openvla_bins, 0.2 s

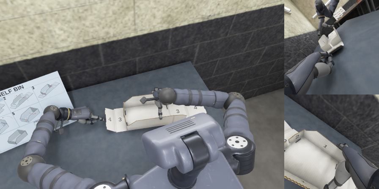R 78 65 1188, 1 67 74, -17 -73 66, 96, tips 15 -37 105, 21 131 107, 4 131 108, -12 131 104, -31 125 83. L -266 149 1211, 31 48 82, -90 42 9, 0, tips 33 -78 95, 29 -110 122, 5 -41 64, -10 -37 59, -22 -37 55. Camera 1069, 0 -59 -80

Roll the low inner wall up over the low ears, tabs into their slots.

128 128 128 128 128 128 255 127 129 128 128 128 128 128 128 128 128 128 128 128 128 128 133 134 132 130 125 113 0 128 128 128 128 128 128 128 128 128 128 128 128 128 128 128
